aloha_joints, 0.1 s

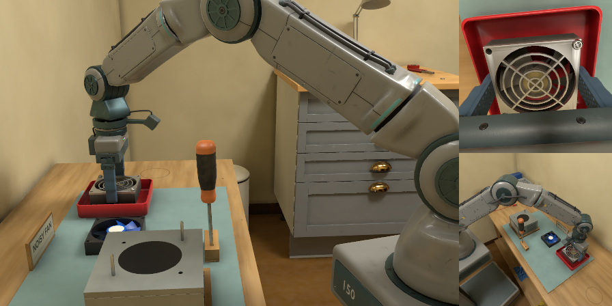R joints 43 52 -10 68 9 60 -41, 489 -482 48, 0 -1 -100, 22 98 -1, 92. Torso joints 462. Camera 504 438 408, -27 -91 -30, -96 28 0
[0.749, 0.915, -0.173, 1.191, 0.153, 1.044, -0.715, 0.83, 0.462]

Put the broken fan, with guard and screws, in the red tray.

[0.749, 0.921, -0.172, 1.194, 0.153, 1.034, -0.715, 0.74, 0.462]
